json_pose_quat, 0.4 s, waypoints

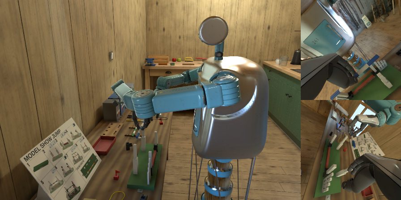R 370 -189 215, 1 0 -100, 60 80 0, 34, tips 16 22 124, 21 71 125, 4 71 125. L 407 37 251, 0 1 -100, 100 -1 0, 7, tips 15 -35 124, 21 -57 125, 4 -57 125. Base. Camera 208 1074 725, 14 -94 -30, -99 -14 -1
{"right": {"position": [0.370, -0.189, 0.215], "rotation": [0.003, 0.319, 0.948, -0.001], "gripper": 0.034, "thumb": [0.016, 0.022, 0.124], "index": [0.021, 0.071, 0.125], "middle": [0.004, 0.071, 0.125]}, "left": {"position": [0.407, 0.037, 0.251], "rotation": [0.000, -0.712, -0.702, -0.004], "gripper": 0.007, "thumb": [0.015, -0.035, 0.124], "index": [0.021, -0.057, 0.125], "middle": [0.004, -0.057, 0.125]}, "base": [0.000, 0.000, 0.000]}

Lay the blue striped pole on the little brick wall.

{"right": {"gripper": 0.035, "thumb": [0.016, 0.021, 0.124], "index": [0.021, 0.070, 0.125]}, "left": {"position": [0.356, -0.010, 0.222], "rotation": [0.001, -0.712, -0.702, -0.001], "gripper": 0.000, "thumb": [0.015, -0.046, 0.121], "index": [0.020, -0.050, 0.123], "middle": [0.004, -0.054, 0.124]}}
